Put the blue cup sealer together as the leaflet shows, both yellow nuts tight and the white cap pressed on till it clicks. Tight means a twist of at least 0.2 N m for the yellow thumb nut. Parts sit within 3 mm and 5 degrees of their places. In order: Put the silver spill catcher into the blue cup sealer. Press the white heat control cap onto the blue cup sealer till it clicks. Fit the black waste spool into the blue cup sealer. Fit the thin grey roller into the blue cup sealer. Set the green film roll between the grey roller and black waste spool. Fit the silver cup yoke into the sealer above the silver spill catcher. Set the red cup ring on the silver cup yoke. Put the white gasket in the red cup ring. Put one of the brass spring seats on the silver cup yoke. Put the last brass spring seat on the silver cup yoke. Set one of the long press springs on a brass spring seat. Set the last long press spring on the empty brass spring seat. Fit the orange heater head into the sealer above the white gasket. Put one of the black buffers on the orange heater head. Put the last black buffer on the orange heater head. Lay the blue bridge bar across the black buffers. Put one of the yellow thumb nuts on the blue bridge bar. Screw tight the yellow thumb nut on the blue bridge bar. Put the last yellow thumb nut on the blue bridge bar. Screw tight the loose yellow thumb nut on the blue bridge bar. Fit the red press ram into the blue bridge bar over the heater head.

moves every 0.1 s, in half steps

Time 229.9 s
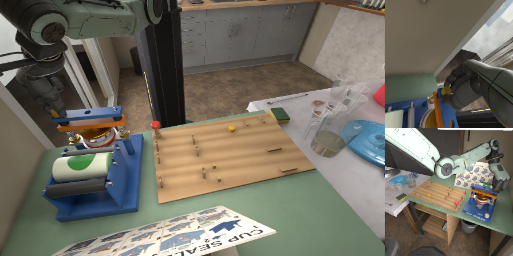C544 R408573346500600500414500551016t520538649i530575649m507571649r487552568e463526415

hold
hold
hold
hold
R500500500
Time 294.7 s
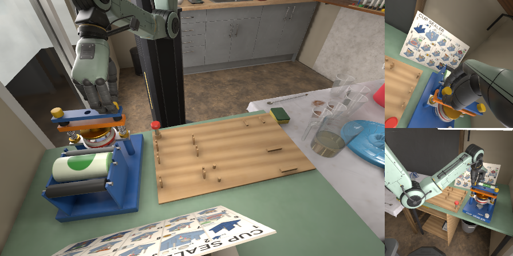C544 R445573351501600500491500400016t518538648i531574650m507572649r486549571e474548454

R500498498500570502500t503512497r500501497
R500498498500570502500
R500498496500570502500
R500498496500570502500i499495499r500501499
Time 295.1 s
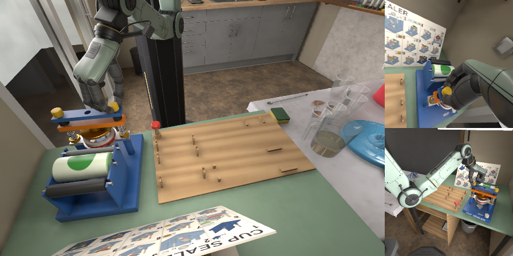C544 R445573351500600500447500415016t519538648i531574649m507571649r486550568e478549455

R500498496500570502500
R500498496500574500500
R498498496500576500500
R498498496502580502500
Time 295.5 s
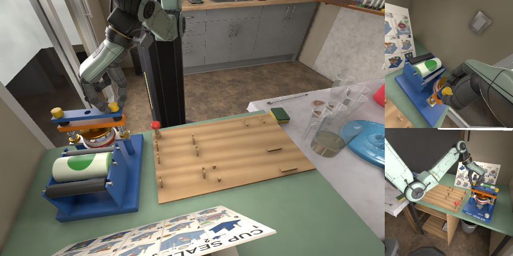C544 R445573351501600500410501456016t518537648i531574650m507571649r486551568e481547447

R498496496502574502500
R498496496502562502500
R498496498502538500500t502506498i500498499m500499499
R496496498500512500500t501500500i500501500m500499500
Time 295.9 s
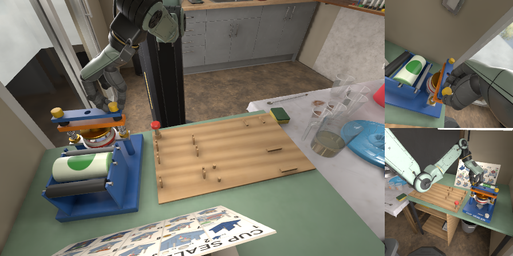C544 R445573351500600500400500506016t518537648i531574650m507571649r486551567e482542435

R496496498500488500500t501499500m500501500
R498498498500468500500t501500500i500501500
R498498498500448500500t501500500i500502500m500502500
R500500500500432500500t501500500i500502500m500502500
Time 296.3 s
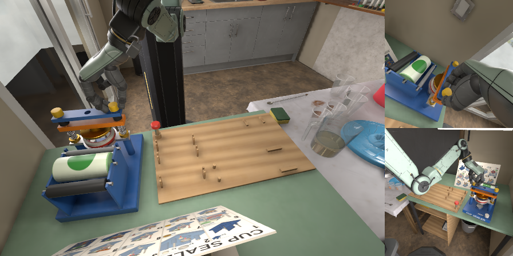C544 R445573351500600500401500483021t519534649i531575650m507573649r486551567e481544441

R500500502500424500500t500498499i500504500m500504499
R500500502500424500500t499498499m500503500
R500500502498426500500t499497499i500502500
R500502500498428500500t500499500m500502500r500499503
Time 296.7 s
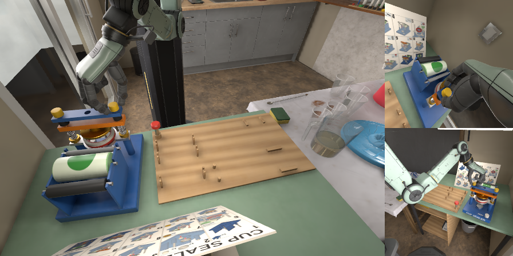C544 R445573351500600501422500437026t519532648i531579650m507577649r486551567e479548452

R500502500498430498500t501501500m501502500r500498507
R500500500500432498500r500497508
R500500502500432498500m501502501r500498507
R500500502498432498500r500500505
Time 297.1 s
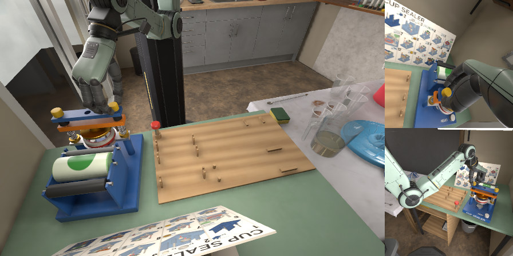C544 R445573351500600501472501404027t519532648i531579650m508579649r486548576e476549455

R500500500498432498500
R500500500500430500500i500501500r500500502
R500502500502426498500t500500501
R500500500502426498500t500499501m500499500
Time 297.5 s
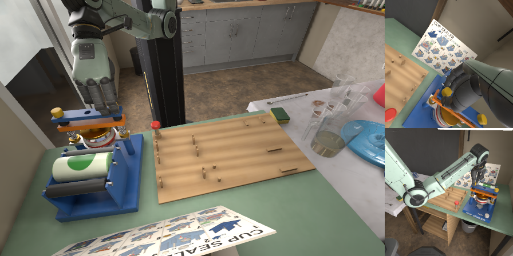C544 R445573351499600500518500402028t519532648i531579650m508580650r486548579e469547450

R498500500500424498500t500503500i500496500m500495500
R500500500500418498500t500506500
R500498500502422498500i500496500m500495500
R500498500502436498500t500504500i500496500m500496500
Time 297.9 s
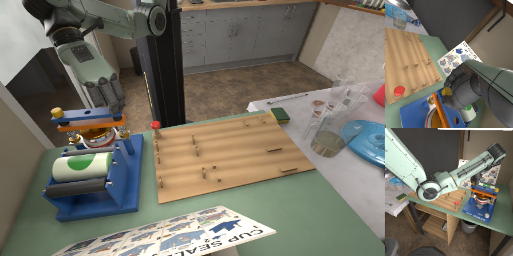C544 R445573351499600499575500434020t519536649i531576650m508575650r486548579e460540438

R500500500502466498500t500501500i500501500m500499500
R502500502502510498500t500505498i500498499m500498499r500500499
R502500502502546500500t501511497i499496499m499497498r500500497
R502500502500570500500t501512497i499495499m499496498r500500496
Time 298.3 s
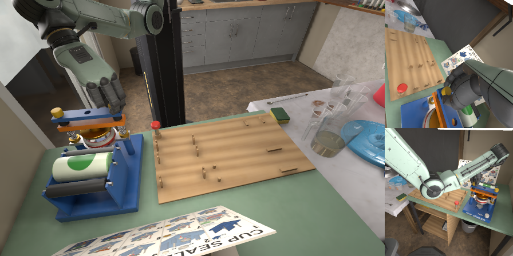C544 R445573351500600500578500437019t519537649i531576650m508573650r486548579e460540438

R502498502500580500500t503512497i499495499m500495498
R502498500500580500500r500500497
R502500498500576500500t503512497i499493498m500495498r500500497
R502498498498574502500r500500497
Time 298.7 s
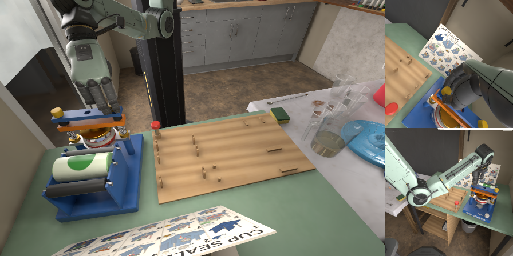C544 R445573351501600501524501403017t519538648i531575650m508572649r486548574e469547450

R502498498498572502500r500501497
R502498498500570502500r500501497
R502498498500570502500
R502498496498570502500m500496499r500501497
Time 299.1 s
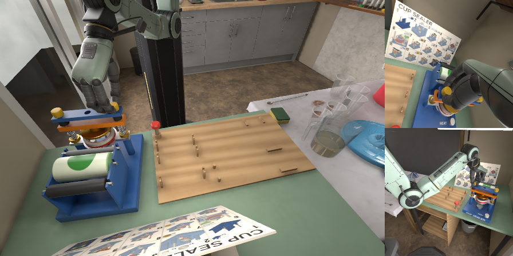C544 R445573351500600501477501403016t518538649i531575650m508572649r486549571e476549456

R502498496498570502500
R500498496500570502500
R500498496500572500500t504513496r500502499
R500498496500572500500
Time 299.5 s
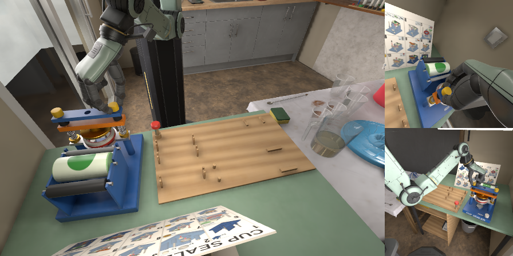C544 R445573351501600500425501434016t518537649i531574649m508572649r486551568e479548453

R500498496500574502500
R500498496502578502500
R498498496502578502500
R498498496500568502500
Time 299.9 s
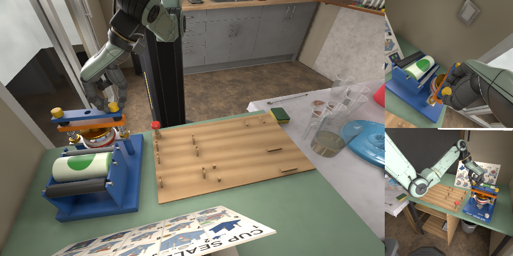C544 R445573351500600500401500485016t518537648i531574649m508571649r486552567e481544441

R498496496500550500500
R498496496502526500500t505514497
hold
R496496496500502500500
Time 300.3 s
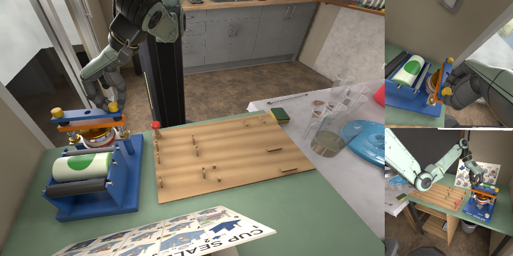C544 R445573351500600500400500508016t518537648i531574649m508572650r486552567e482542435

hold
R500500500500500500500
hold
hold
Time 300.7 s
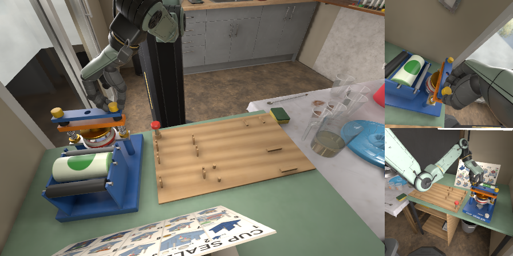C544 R446573351500600500400500508016t519538649i531574650m508572650r486552567e482542435

hold
R500500500
hold
hold
hold
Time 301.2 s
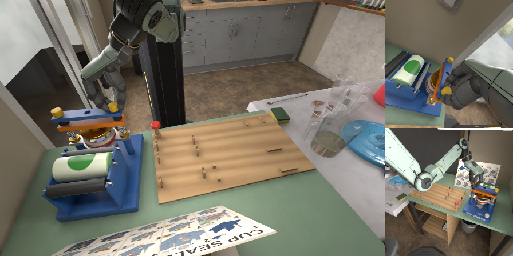C544 R446573351500600500400500508016t519538649i531575650m508572650r486552567e482542435

R500500500
hold
hold
hold
Rt504512496
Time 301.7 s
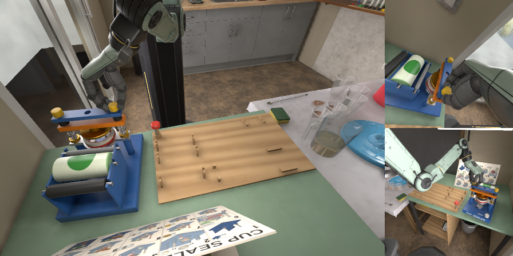C544 R446573352500600500400500508016t519538649i531575650m508572650r486552567e482542435

R498498498500498500500t502506498i499497499m500498499
R494498496500492500500t499500500i499500500m500501500
R496498496498476500500t500499500i500501500
R498498496498460500500
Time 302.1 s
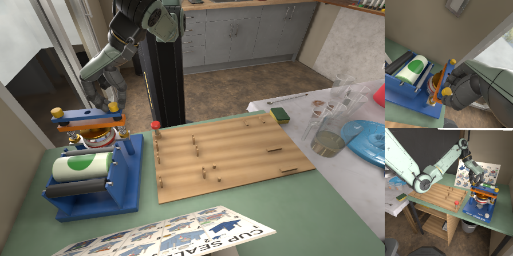C544 R445573351500600500400500495020t518535649i530575650m508573650r486552567e482543437

R498498498500442500500t501500500i501502500m500501500
R498500500500428500500t501500500i500502500m500501500
R500500500498424500500t500498500i500504500m500505500
R500500502498426500500t500498499
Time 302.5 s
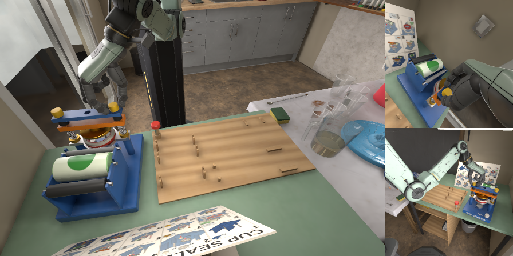C544 R445573351500600501417500444026t520533649i531579650m508576650r486552567e480547448

R500500502498428500500t500498499i500501500m500503500
R500500502498428500500t500499500r500500501
R500500502498430500500m500501500r500498505
R500500500500432498500t500501500r500499506
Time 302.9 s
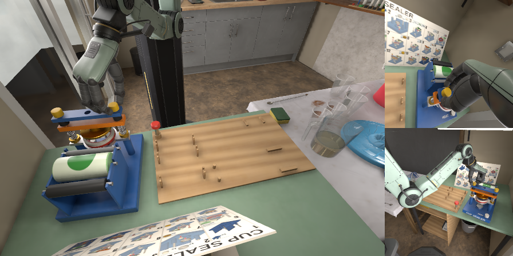C544 R445573351499600500458500409028t519531649i531579650m508579650r486551571e478549456

R500500500500432498500m500501500r500499506
R498500500498432498500i500501500m500501500r500499506
R498500500500430498500r500498505
R500502500500428498500r500498504
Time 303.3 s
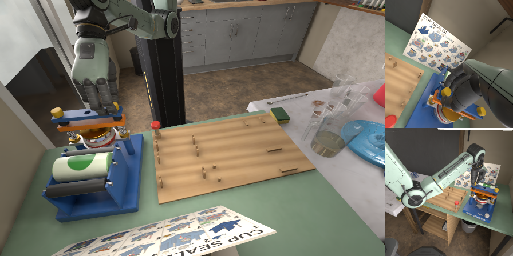C544 R445573351499600500503500400028t520532648i531580650m508580650r486549577e472548453

R500500500500428498500
R500500502500426498500t500502500i500499500m500497500
R500500502502420498500t500504500i500496500m500495500r500500501
R500500500502418498500t500504500m500495500
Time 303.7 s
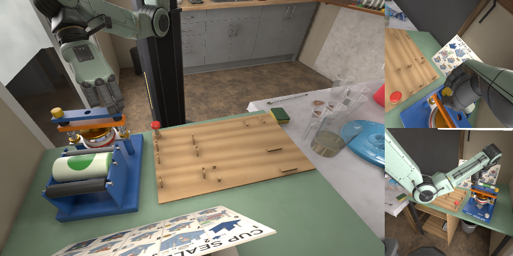C544 R445573351499600500564500423023t520535648i531578650m508576650r486548580e464543444

R500498500500428498500t500504500i500496500m500495500
R500498500500444498500t500499500i500496500
R502500500502482500500t500501500i500501500m500499500
R502500502502526500500t500506498i499498499m500498498r500500498
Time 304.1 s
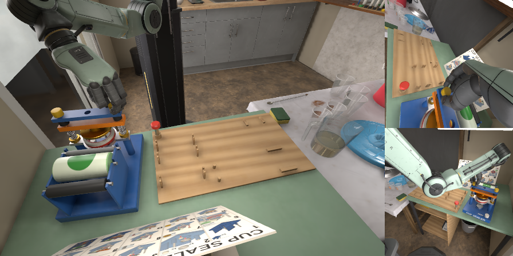C544 R445573350500600500582500443020t520535649i531576650m508573650r486548580e458538435

R502500504502558500500t501511498i499497499m500496498r500500496
R502498502500576500500t502512497i499495499m500495498
R502498502500582500500r500500496
R502498500500580500500t502512497i499494498m500494498r500500497
